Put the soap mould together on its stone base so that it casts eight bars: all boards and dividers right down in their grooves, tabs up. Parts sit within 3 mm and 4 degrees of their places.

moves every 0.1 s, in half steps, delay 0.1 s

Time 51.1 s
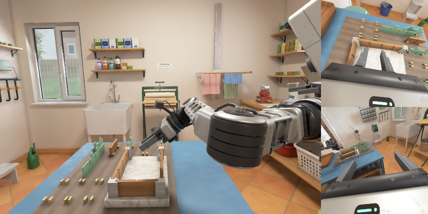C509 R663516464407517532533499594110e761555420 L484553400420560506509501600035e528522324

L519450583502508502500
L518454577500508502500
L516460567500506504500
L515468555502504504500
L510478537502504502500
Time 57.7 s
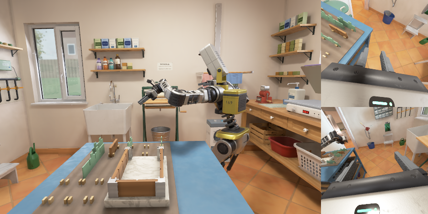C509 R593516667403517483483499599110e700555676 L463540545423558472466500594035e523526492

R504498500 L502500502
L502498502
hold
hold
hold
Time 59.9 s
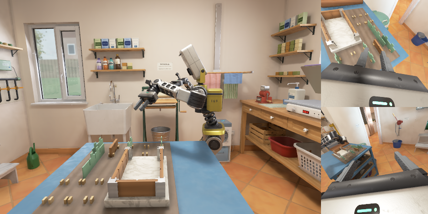C509 R513516656428517433432499573110e591555723 L471540483451557434420500560035e551526471

B534502570
B532502564
L500500500 B529502557
B525501549
B520500541
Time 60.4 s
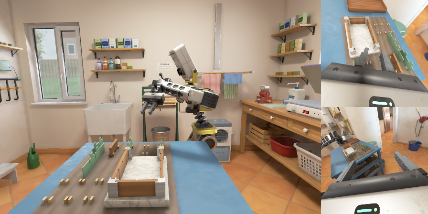C509 R483516638446517417416499554110e546555723 L484540459468557425408500539035e564526468

L500498502 B515500531
R502500502 B510501520
B504500510
R502498502 L500500500
L500498502
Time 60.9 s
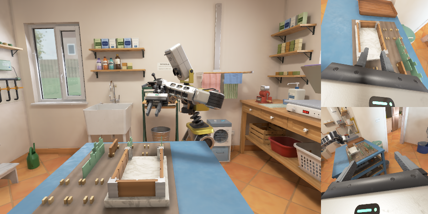C509 R474516630454517413412499547110e533555720 L490540452475558422405500531035e568526468

hold
hold
hold
hold
L480512507
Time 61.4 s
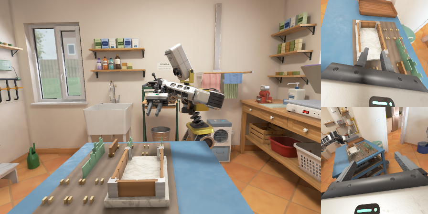C509 R474516631454517413412499547110e533555721 L490540453475557422405500531035e568526468

L457526512500498500500
L437538516500496500500
L427544522500494500500
L421548524500492500500
L418550525500490500500
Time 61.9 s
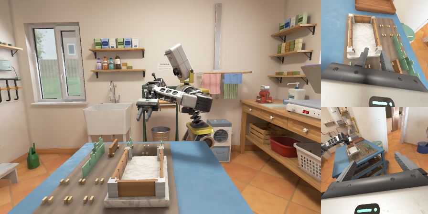C509 R474516631453517413412499547110e533555721 L473550457478558421404500526035e548531467

L420552526500490500500
L420554526500488500500e410524527
L422554526502486500500e410504533
L422554528502486500500e412494539
L426552528500484500500e411488547
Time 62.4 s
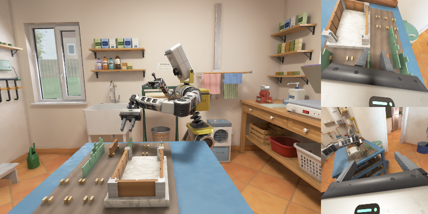C509 R474516631453517413412499547110e533555721 L452565464489559420401501514035e522536476

L432550526500484502500e419484550
L441544523502484502500e427484552
L453536519502486500500e441490549
L469524514500492500500e460490536
L486512507500496502500e481492517
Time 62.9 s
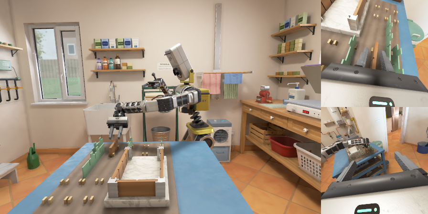C509 R474516631454517413412499547110e533555720 L438575470500558419400501501035e504532489

L494504502e494492506
Le498492502
hold
hold
hold
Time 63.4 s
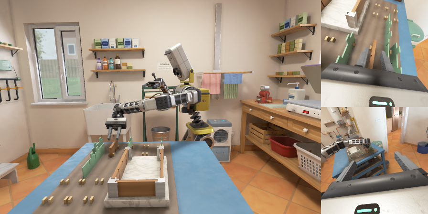C509 R474516631454517413412499547110e533555720 L437576470500558419400499500035e503531489

hold
L502512494
L503526490502500498500
L503534490
L500532496
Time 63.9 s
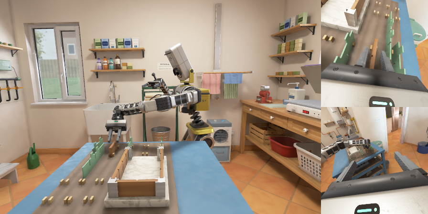C509 R474516631454517413412499547110e533555720 L437581469500559419400500500035e504533489

L500524500
L500514500
hold
hold
L500500500500500500466
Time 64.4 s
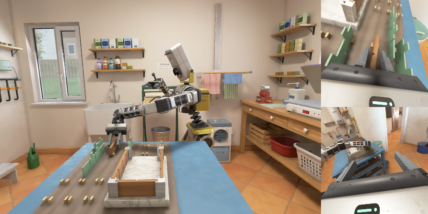C509 R474516631454517413412499547110e533555720 L437584469500559419400500500035e503535490

hold
L500502500
hold
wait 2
L500476500
L502450498500504500500
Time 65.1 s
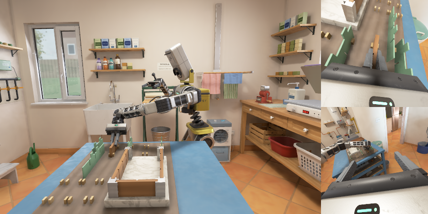C509 R474516631454517413412499547110e533555720 L437583469500559419400501500012e503534489

L511426491500512500500
L519420481500522500500
L528432474500532500500
L532454470500536500500
L532468470500538500500
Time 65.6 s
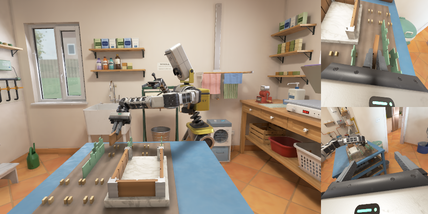C509 R474516631454517413412499547110e533555720 L443565463482559422403500523012e518526477

L532474472500538500500
L534480472500538500500
L534484472500538500500
L534488472500538500500
L534490474500538500500
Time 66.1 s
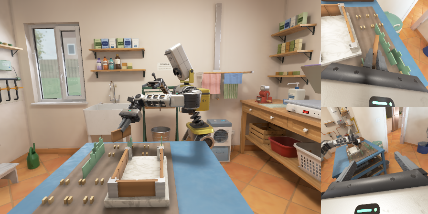C509 R474516631454517413412499547110e533555720 L452560456455559433417500556012e544526468

L534494474500540500500
L536494474500540502500
L536496474500538502500
L535498476500538500500
L535502476500540498500e575516514
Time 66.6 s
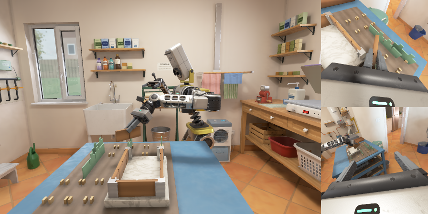C509 R474516631454517413412499547110e533555720 L461559449434559454443500582012e569529468

L537502476500540500500e567518516
L537502476500540500500e559518517
L537502476500538500500e545508515
L537504478500538500500e537510514
L539508476500540500500
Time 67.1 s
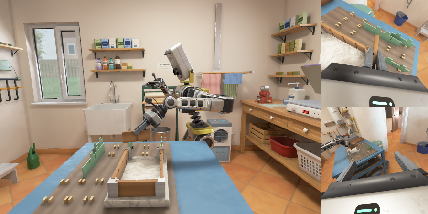C509 R474516631454517413412499547110e533555720 L471560443422559480475500597012e584533472

L537510478500540500500
L535514480498536500500
L523512489498524500500
L508510496
L500508502500502500500
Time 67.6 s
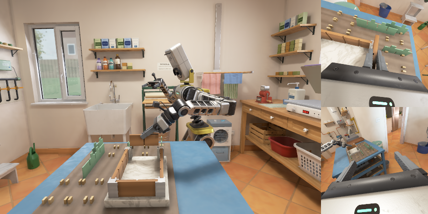C509 R474516631454517413412499547110e533555720 L479563438419559500500500600012e586536473

hold
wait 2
L500502500
L500504502
L500506502
L500508502498500500500
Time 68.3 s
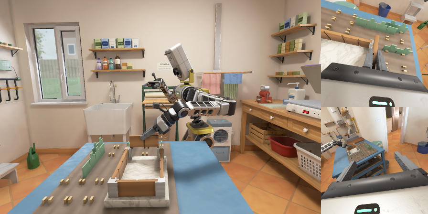C509 R474516631454517413412499547110e533555720 L478564439419559500500500600012e586536473

L500510500
L500512500
L500512500
L500510500
L500510500
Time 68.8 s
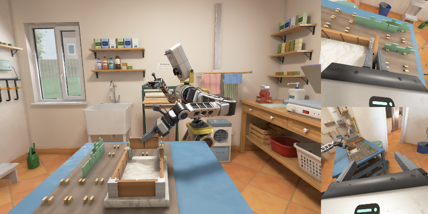C509 R474516631454517413412499547110e533555720 L478566439419559500500501600012e586536473

L500510500
L500512500
L500512500
L500510500
L500510500
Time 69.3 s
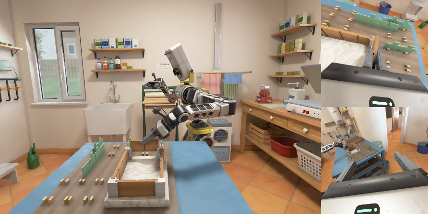C509 R474516631454517413412499547110e533555720 L478569439419559500500501600012e586536473

L500510500
L500510500
L500510500
L502510500
L502510500
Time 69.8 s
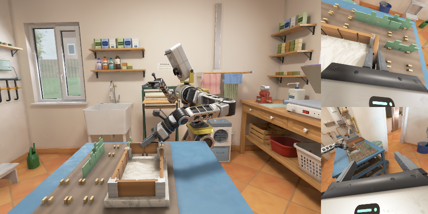C509 R474516631454517413412499547110e533555720 L478572439419559500500501600012e586536473

L500510500
L500510500
L500510500
L500512500
L500512500
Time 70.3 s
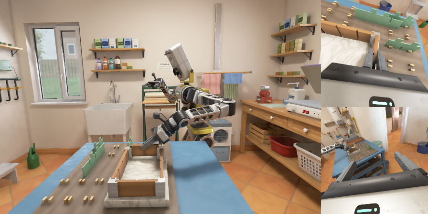C509 R474516631454517413412499547110e533555720 L478575439419559500500501600012e586536473

L500510500
L500510500
L500508500
hold
hold
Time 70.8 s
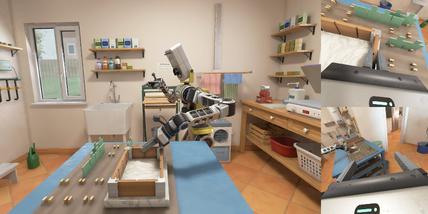C509 R474516631454517413412499547110e533555720 L478578439419559500500501600012e586536473

L500502500500500500523
hold
hold
hold
L500484500e504506502
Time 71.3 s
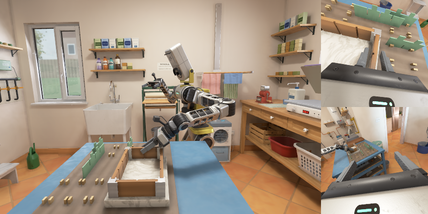C509 R474516631454517413412499547110e533555720 L478578439419559500500501600035e586536473

L498456500
L476448505500500500504
L435460512
L403480515502500502500
L391492516
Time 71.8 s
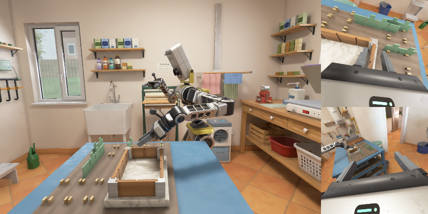C509 R474516631454517413412499547110e533555721 L469568440419559500500501600039e577533470

L391502516500500502500
L391506516
L391510516500500504500
L393510516
L403512515e401486510
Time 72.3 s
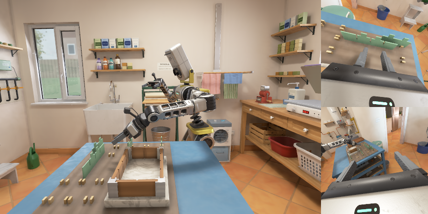C509 R474516631453517413412499547110e533555721 L440569445418557501501500600039e550528467

L417510511e415492515
L442508507498500502500e441496515
L468506504
L486500501
hold
